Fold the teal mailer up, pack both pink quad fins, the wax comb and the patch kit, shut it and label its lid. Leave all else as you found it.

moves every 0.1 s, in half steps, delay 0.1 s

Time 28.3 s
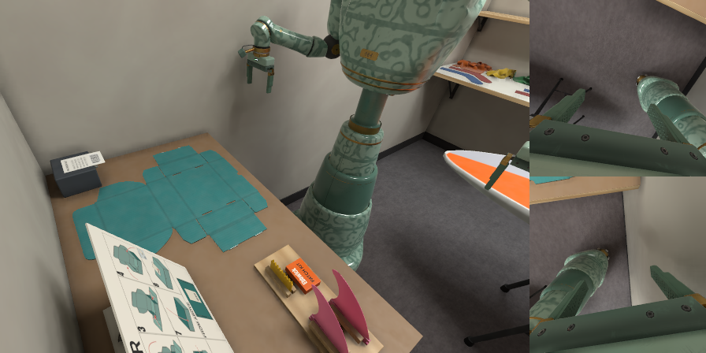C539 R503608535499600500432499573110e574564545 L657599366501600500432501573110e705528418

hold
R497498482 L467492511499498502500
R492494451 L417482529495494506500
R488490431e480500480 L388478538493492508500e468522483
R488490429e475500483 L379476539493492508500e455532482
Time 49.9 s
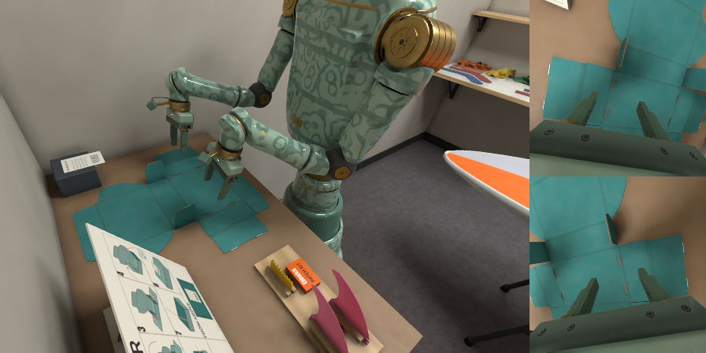C539 R438635451493596473439517578070e504600495 L477636400472596499439483578070e559604400

R554522573510500504500 L586522529492500491500
R552532577509500505500 L589532529492500493500e576512510
R548540576509500505500 L584540528492500493500e576508497
R545548570507500504500 L577546524494500495500e573504492
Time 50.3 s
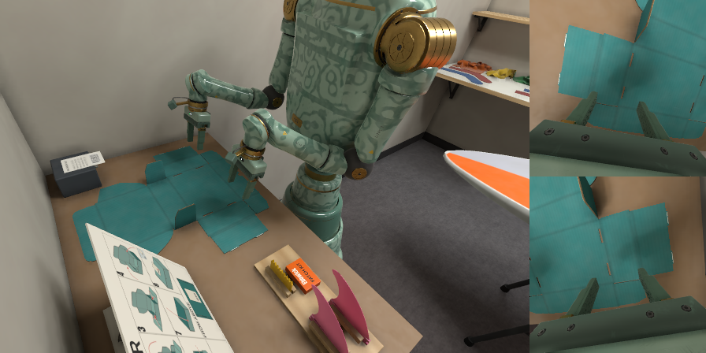C539 R449641467489597480439510579070e517606505 L495642407478597494439491578070e574607405

R538546560505500504500 L568546519495500496500e563500488
R524532539503500503500 L545532512
R511514518 L520514504
R502504504 L506506500
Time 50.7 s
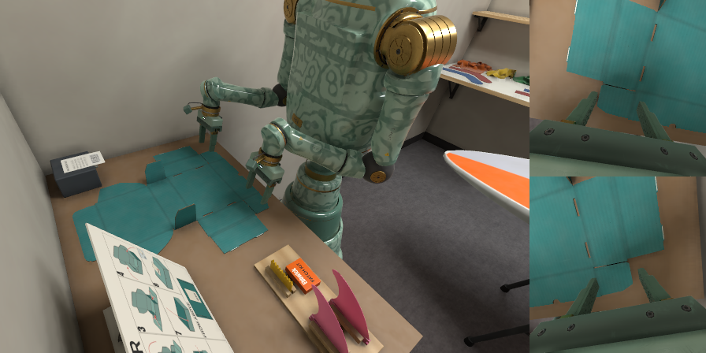C539 R456649478487598483439505579070e527607517 L507650410480598491439494579070e587607403

hold
hold
hold
R503524497 L503524500
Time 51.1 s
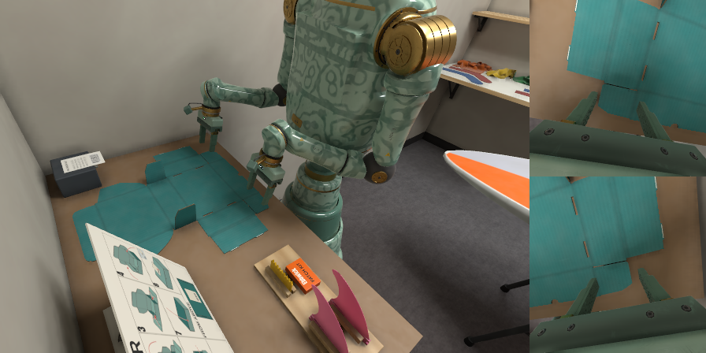C539 R456649478487598483439505579070e527607518 L508650410480598491439494579070e588607403

R505546494 L508548499
R505544497 L507544498
R504530498 L504530498
R503518497 L502518501500500500500
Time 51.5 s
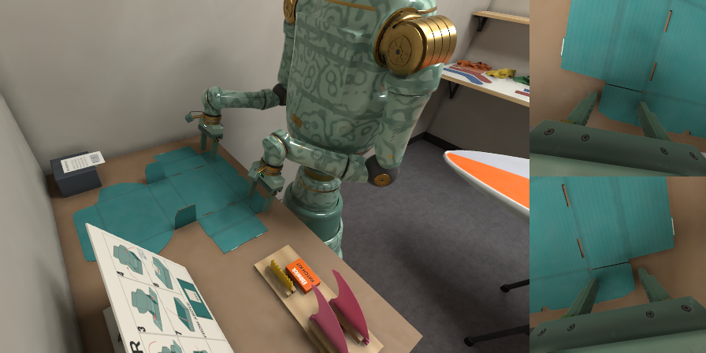C539 R457658477487598483439505579070e528607519 L509658410480598491438495579070e589607400

R501510498 L499510502
L499506502
R501508498
hold
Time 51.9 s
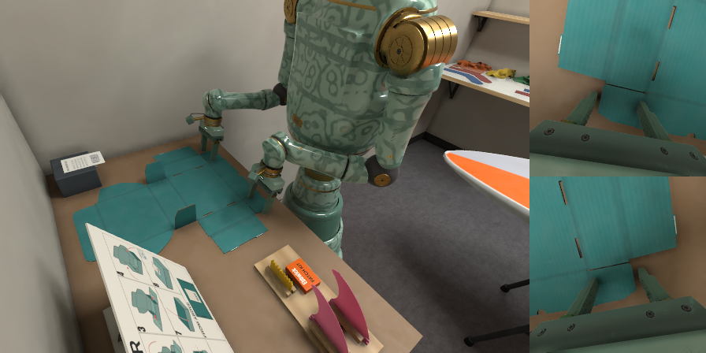C539 R457659477486598484439504579070e528607520 L509660410481598491438495579070e589607399

hold
R504506493 L496504505
R506502490 L493502508
R509502487 L491500511
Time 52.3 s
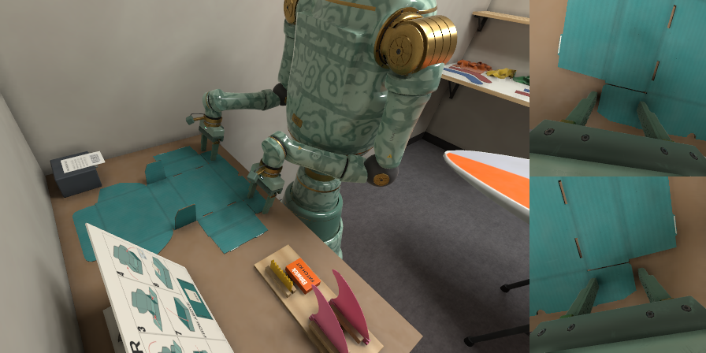C539 R457659477486598484439504579070e528607519 L509660410481598490438496579071e589607400

R509502487 L491500511
R508498488 L493496508
R504494493 L496492505
R505482491 L497480503e498500499
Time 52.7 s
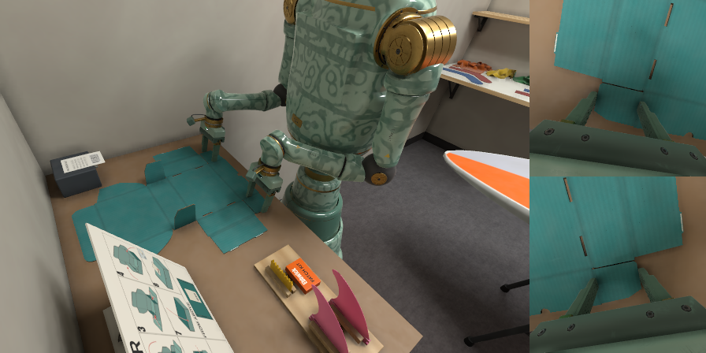C539 R458658475486598484439504579071e529607519 L508660412481598490438496579071e588607401

R509470489498498499500 L497470503e499500504
R513464485 L495464506e495500515
R515462479 L494462510e493500520
R518462473 L491462513e490500523
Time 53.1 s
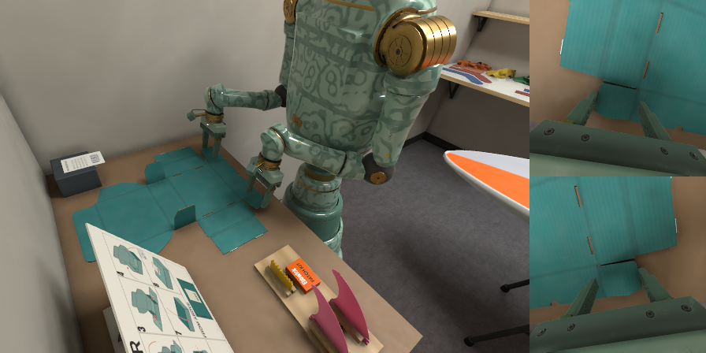C539 R460652474486598485438504579072e530607517 L507653412481598490438496579071e588608402

R517468475 L491466513e490498523
R504486493 L504484498e503500505
R488506514 L517506480e519500482
R483528522 L518530476e522500466
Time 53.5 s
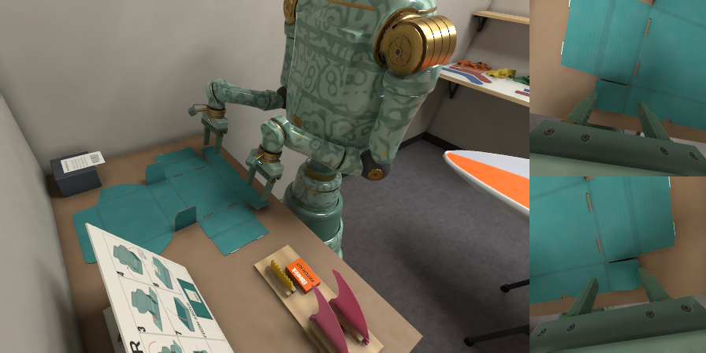C539 R461647472487598484438504579070e531608513 L507649412481598491438495579070e587607406

R486544519 L513544482e516498463
R494544510 L508544491e508498472
R497534503 L501532498e500498484
R500520500 L500518500e498500493
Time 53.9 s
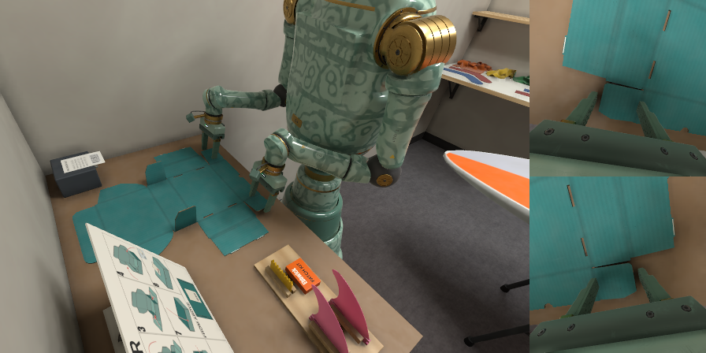C539 R458656475487598484438505578070e529607518 L510657409481598491438495579070e591607399

L500508500500500500500e498500496
R502500501
hold
R500500500 L502500501
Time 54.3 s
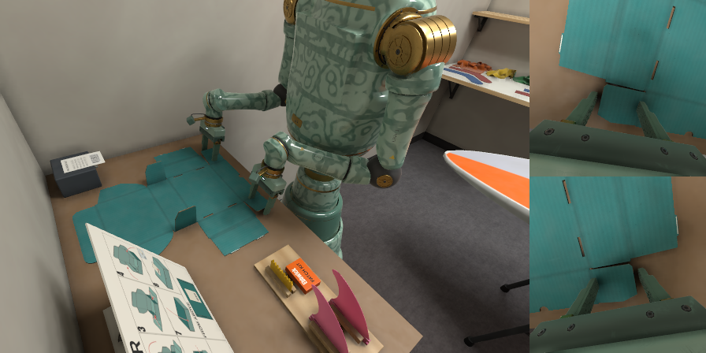C539 R459658475487598483438505578070e529607518 L510659409481598491438495579070e590607398

hold
R501500498 L499500502
R505500494 L493498505
R506500490500502500500 L489498509
R506500490 L489500509
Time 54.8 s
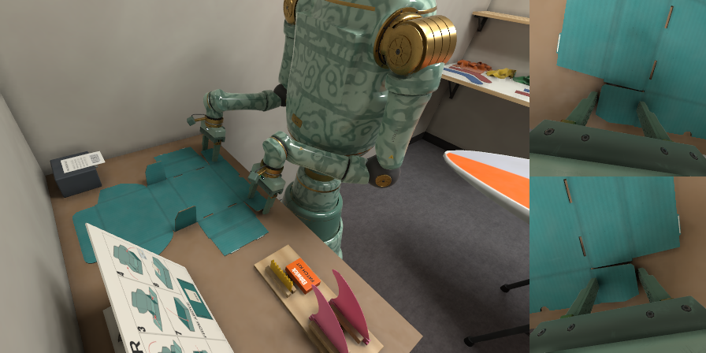C539 R459658474487598483438505579070e529607518 L509659410481598491438495579070e590607398

R508498491498500499500 L492498509
R509482489491500495500 L492484509508500507500
R513466485484500488500 L491470513518500513500
R515460479476500482500 L487464518524500518500
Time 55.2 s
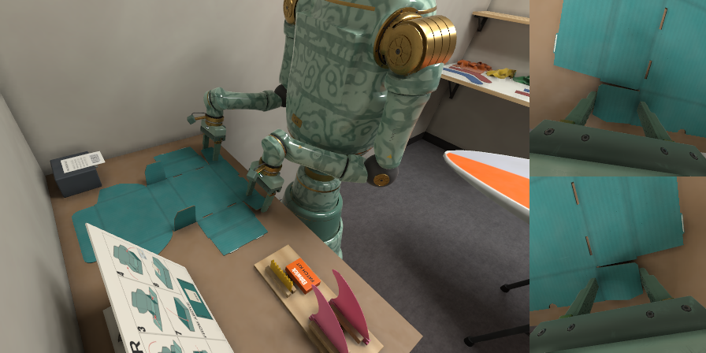C539 R460655473489597480439509579072e530607517 L507657411478597494438491578072e589607399

R515460476470500477500 L486460522529500522500
R515460476468498475500 L482458524532500525500
R518460476471498478500 L482460524530500523500
R523462470476500482500 L477460530524500518500
